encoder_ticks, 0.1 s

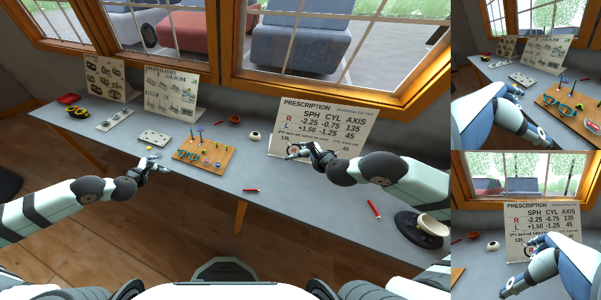R joints 107 76 83 136 61 38 21, 498 -258 222, 51 53 -68, 71 -70 -1, 61, tips 13 -11 103, 13 89 104, 5 37 62, -8 33 55. L joints 91 80 77 134 34 49 0, 492 259 147, 52 -52 -68, -71 -71 0, 61, tips 13 11 103, 13 -89 104, 5 -37 62, -8 -34 56. Torso joints 736. Base. Head 0 49. Camera 131 0 647, 66 0 -75, 0 -100 0
3265,2916,2995,3591,2738,2480,2287,61,13,-11,103,13,89,104,5,37,62,-8,33,55,3087,2955,2924,3576,2432,2606,2050,61,13,11,103,13,-89,104,5,-37,62,-8,-34,56,736,0,0,2048,2047,2602

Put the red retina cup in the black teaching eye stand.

3265,2916,2995,3591,2739,2481,2289,61,13,-10,103,14,89,104,5,36,63,-8,33,55,3087,2956,2923,3577,2431,2606,2049,61,13,10,103,14,-89,104,5,-36,62,-8,-34,56,736,37,50,2043,2047,2602
